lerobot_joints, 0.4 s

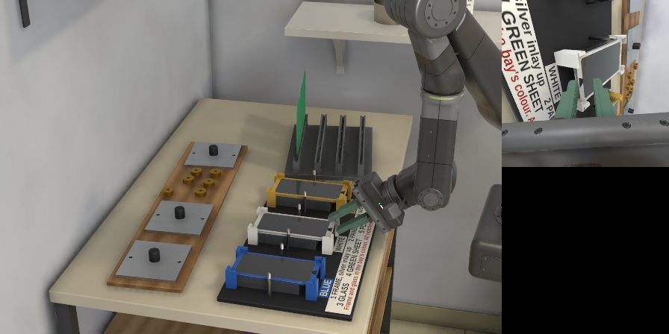R joints -46 52 128 39 -54 90, 428 145 62, 80 10 -59, 58 8 81, 20. Torso joints 469. Base. Camera 17 1526 948, 35 -81 -47, -92 -39 -2
{"j1.pos": -45.7, "j2.pos": 51.8, "j3.pos": 127.9, "j4.pos": 38.6, "j5.pos": -53.8, "j6.pos": 89.6, "grip.pos": 18, "t1.pos": 469.0, "forward.pos": 0.0, "left.pos": 0.0, "turn_left.pos": 0.0}

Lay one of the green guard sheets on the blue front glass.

{"j1.pos": -45.6, "j2.pos": 49.2, "j3.pos": 128.3, "j4.pos": 39.3, "j5.pos": -52.0, "j6.pos": 88.4, "grip.pos": 18, "t1.pos": 469.1, "forward.pos": 0.0, "left.pos": 0.0, "turn_left.pos": 0.0}
